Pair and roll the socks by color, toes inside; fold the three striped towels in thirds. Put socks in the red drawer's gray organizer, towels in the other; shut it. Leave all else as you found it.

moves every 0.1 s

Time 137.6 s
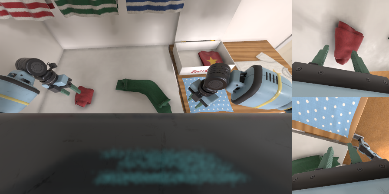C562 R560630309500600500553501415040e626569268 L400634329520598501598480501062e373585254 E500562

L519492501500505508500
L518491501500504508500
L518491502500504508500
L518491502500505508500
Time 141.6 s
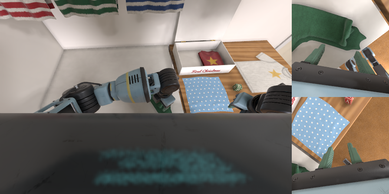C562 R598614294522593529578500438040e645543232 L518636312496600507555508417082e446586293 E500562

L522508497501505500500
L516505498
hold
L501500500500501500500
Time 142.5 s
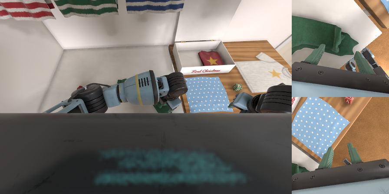C562 R598614294522593529578501438040e645543232 L525638311496600508551508414082e452586292 E500562

L500512499
L500512499e501501499
L500513499
L500513499
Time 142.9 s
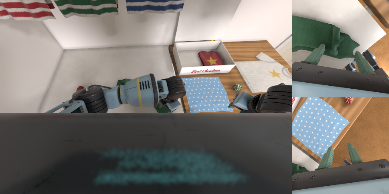C562 R598614294522593529578501438040e645543232 L525644311496600508551509415082e452587291 E500562

L501513499
L501512499
L500508499
hold
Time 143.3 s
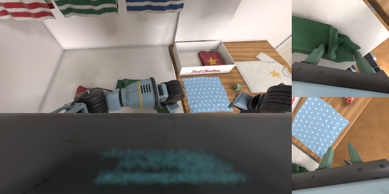C562 R598614294522593529578500438040e645543232 L525649310496600508551508415081e452589290 E500562

L499501500
hold
hold
L500502500
L500503500
L500504500
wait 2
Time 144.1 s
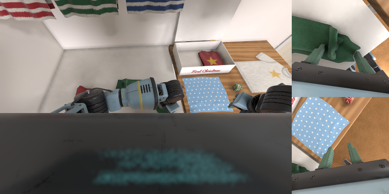C562 R598614295522593529578500438040e645543233 L525649310497600507551508414081e453589290 E500562

L498503502500500501496
L497503503
L496503505500500501496
L496502506
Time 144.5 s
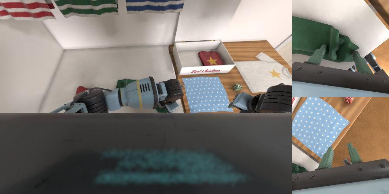C562 R598614294522593529578501438040e645543233 L525649311497600506551507414074e452589290 E500562

L496502506500499500496
L497502506
L497502505500500500496
L496501505
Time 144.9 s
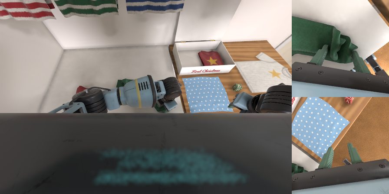C562 R598614294522593529578501438040e645543233 L524649313498600505551506414066e451589290 E500562

L496501506500500500496
L497502506
L497501506500500500496
L496501505
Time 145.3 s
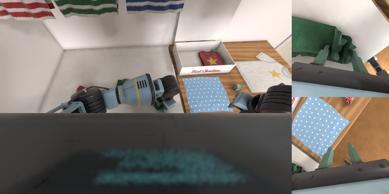C562 R598614294522593529578501438040e645543233 L523649315498600505551505414058e450589291 E500562

L497502504500500500496
L499501502
L500501500500500500496
hold
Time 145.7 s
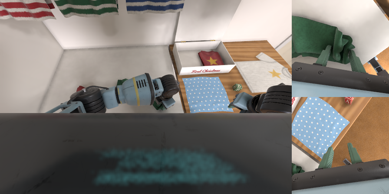C562 R598614294522593529578501438040e645543233 L522649316498600505551505414050e450588291 E500562

L500501500500500500496
hold
L500501500499500500496
hold
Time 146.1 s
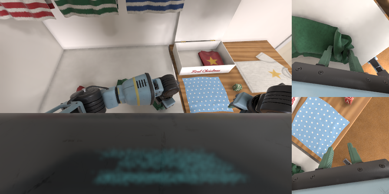C562 R598614294522593529578501438040e645543233 L522649316498600504551505414042e450588291 E500562

L500501500500500500496
hold
L500502499500500500496
hold
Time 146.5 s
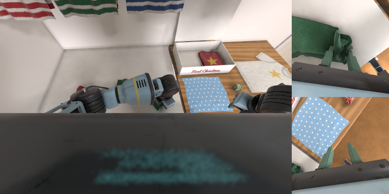C562 R598614294522593529578501438040e645543233 L522649316498600505551505414035e450588291 E500562

L500501499499500500496
hold
L501502499500500500496
hold
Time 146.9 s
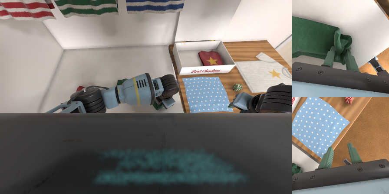C562 R598614294522593529578500438040e645543233 L522649316498600505551506414027e450588291 E500562

L500502499499500500496
hold
L500502500500500500496
hold
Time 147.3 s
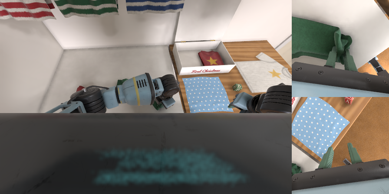C562 R598614294522593529578500438040e645543233 L522649316498600505551506414020e450588291 E500562

L501502499500500500496
hold
L500502499499500499496
L500502499
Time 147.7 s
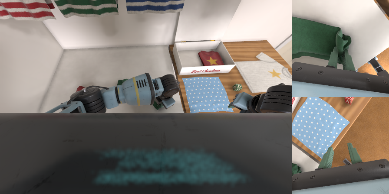C562 R598614294522593529578501438040e645543233 L522649316498600505551505414014e450588291 E500562

L500502499499500500496
hold
L500502499500500500497
hold
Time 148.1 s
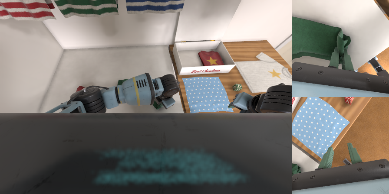C562 R598614294522593529578501438040e645543233 L522649316498600505551505414009e450588291 E500562

hold
hold
L500502499499500500497
L500502499499500500506
L500502500500500500506
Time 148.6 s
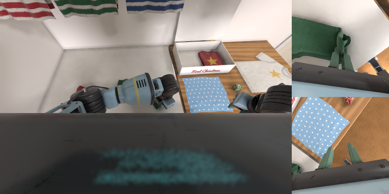C562 R598614294522593529578501438040e645543233 L522649316498600505551505414009e450588291 E500562

L501502499
L501501498500500500505
L501500498
hold
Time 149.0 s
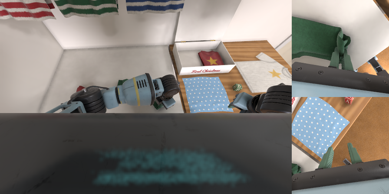C562 R598614294522593529578500438040e645543232 L522649316498600505551505414008e450588291 E500562

hold
hold
L501496499496500496500
L501492499492500492500
L500489499490500490500
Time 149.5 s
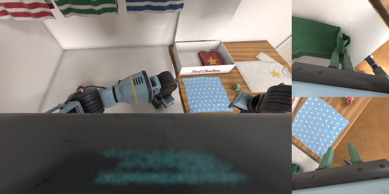C562 R598614294522593529578501438040e645543232 L522647315505600497551495414008e448589291 E500562

L501489499490500490500
L500491500491500490500
L499493501490499491505
L498493502490499491500
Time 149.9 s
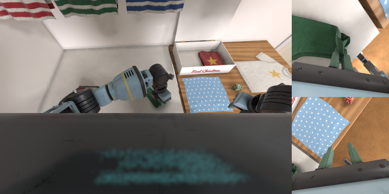C562 R598614294522593529578501438040e645543232 L522643315519597483550476417008e443590291 E500562

L499492503490499491500
L498493503490499491500
L498493503489499491500
L497495505489499490500
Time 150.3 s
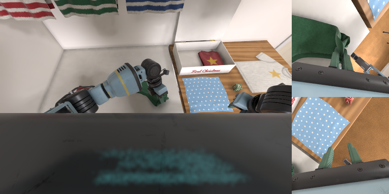C562 R598614294522593529578501438040e645543232 L521639317532589469546457423008e441590291 E500562

L495497508489498489500
L494498509489497489500
L494499510490497489500
L494502510493498492500
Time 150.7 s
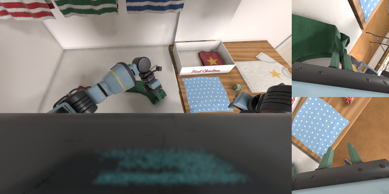C562 R598614294522593529578501438040e645543232 L519639321547577457540438432007e439591290 E500562

L493506510496499495500
L494507510497499496500
L494508510497498496500
L494510509
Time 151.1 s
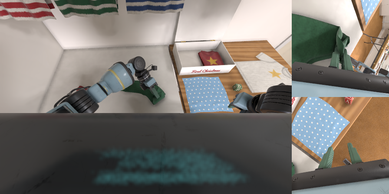C562 R598614294522593529578501438040e645543232 L516642325552572455538433436007e441591290 E500562

L495512508
L497508504
L499503501
L500501500
hold
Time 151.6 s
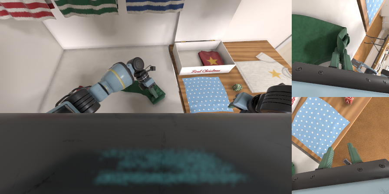C562 R598614294522593529578501438040e645543233 L515645327552572455538433436007e442590291 E500562

hold
L502497497500500500540
L503494494500500500540
L503494493500500500540
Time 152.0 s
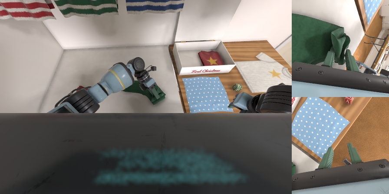C562 R598614294522593529578501438040e645543232 L516643325552572455538433436035e441591290 E500562

L504494494500500500532
L504493494
L503494494e496499501
L502497496e497498502
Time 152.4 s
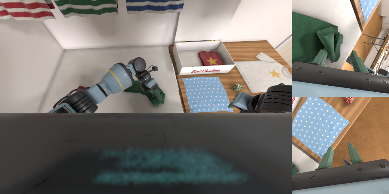C562 R598614295522593529578501438040e645543233 L517641323552573455538433436059e439592290 E500562

Le500499501
hold
hold
hold
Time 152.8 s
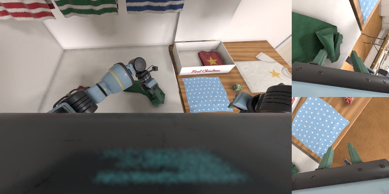C562 R598614295522593529578500438040e645543233 L517641323552573455538433436059e439592290 E500562

L497499506503501503500
L493499512505502505500
L491498515507502506500
L492499513507501507500
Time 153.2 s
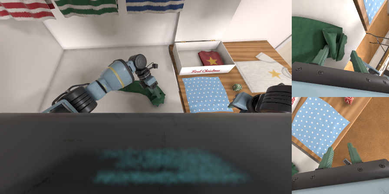C562 R598614295522593529578500438040e645543233 L515640328546579460541441430059e439589292 E500562

L494499510510501509500
L496500507511502511500
L497499505512502512500
L498498505513502513500
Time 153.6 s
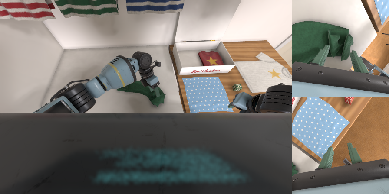C562 R598614295522593529578501438040e645543233 L513640331531591473547461421059e439586294 E500562

L497499505513501513500
L497499505511501512500
L498499503507501507500
hold
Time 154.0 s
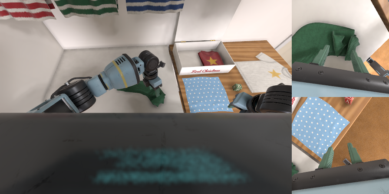C562 R598614295522593529578501438040e645543233 L512640332518597486550479416059e440584296 E500562

hold
hold
L504501496501500503500
L508502492503500506500
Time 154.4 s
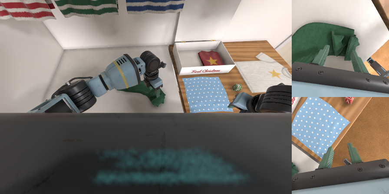C562 R598614295522593529578500438040e645543233 L513640331515598487551481416059e441584296 E500562

L510501491505501507500
L510501491505501506500
L510501491504501506500
L509502492504500506500
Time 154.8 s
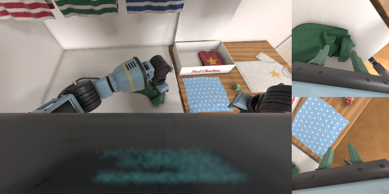C562 R598614295522593529578500438040e645543233 L517641327505600494551492414059e446583295 E500562

L506506493
L504511494
L503513495
L502512496
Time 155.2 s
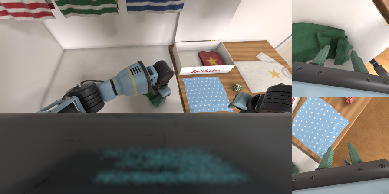C562 R598614295522593529578500438040e645543233 L519645325504600496552494414059e448585294 E500562

L499508501
L496504507
L493501512
L492500513
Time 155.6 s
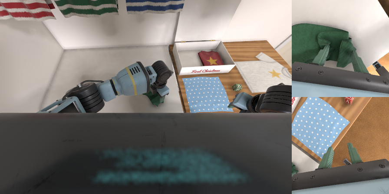C562 R598614295522593529578501438040e645543233 L517647328504600496551494414059e448585294 E500562

L492500513
L492500513
L492500513
L492500513
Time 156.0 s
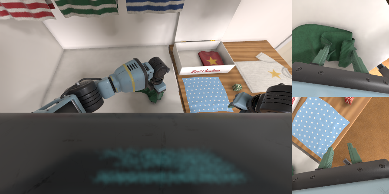C562 R598614295522593529578501438040e645543233 L514647334504600495551494414059e448583295 E500562

L495500508
L498500503
Le499497503
hold
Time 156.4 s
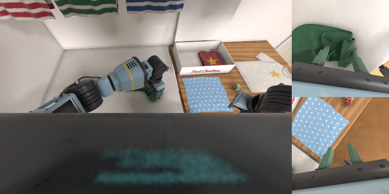C562 R598614295522593529578500438040e645543233 L513646335504600495551494414059e447582296 E500562

R500500500
hold
hold
L501494499503500502500
L502487497506500504500
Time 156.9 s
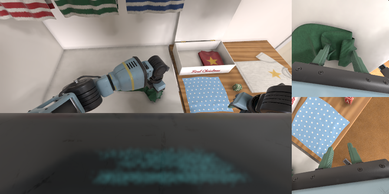C562 R598614294522593529578500438040e645543232 L513645335502600499552498414059e447582296 E500562

L502483497507500505500
L502485497506500504500
L501491498504500502500
hold
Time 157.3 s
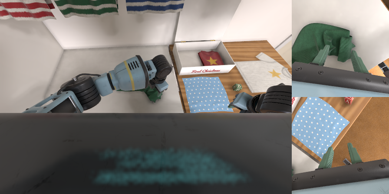C562 R598614294522593529578501438040e645543233 L514640334497600506551507415059e446580297 E500562

hold
hold
L503501497503499503495
L504502494507498505500
L505503492509497506495
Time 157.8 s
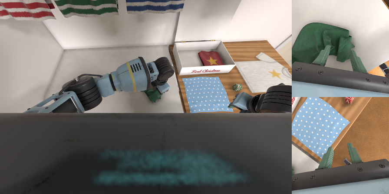C562 R598614294522593529578500438040e645543232 L515640332494599511552513416054e447580297 E500562

L504503493509497506500
L505503493509497506495
L505503493509497506500
L501508497506498504495
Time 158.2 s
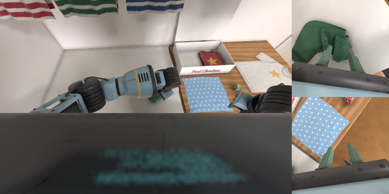C562 R598614294522593529578500438040e645543233 L516641329484596524554529421044e452582295 E500562

L499513502
L497515504500500500496
L497514503
L498509502
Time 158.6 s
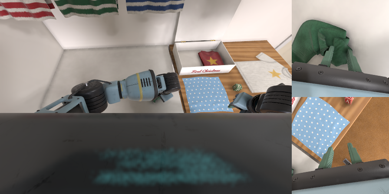C562 R598614294522593529578500438040e645543232 L516646330483595526555531422035e453583294 E500562

L499503501
hold
hold
L499501501500500500495
L499502502
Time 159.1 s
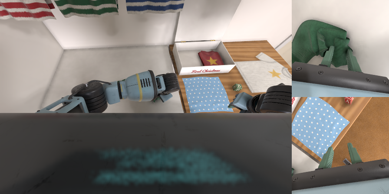C562 R598614294522593529578501438040e645543233 L515648331483595526555531422030e452584294 E500562

L499502502500500500495
L499502501500500500495
L498502502
L498502502500500500495
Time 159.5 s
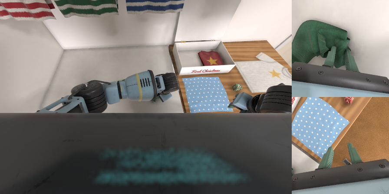C562 R598614295522593529578501438040e645543233 L515648331483595525555530422020e452584294 E500562

hold
L500501500500500501495
hold
L500500500500500500495
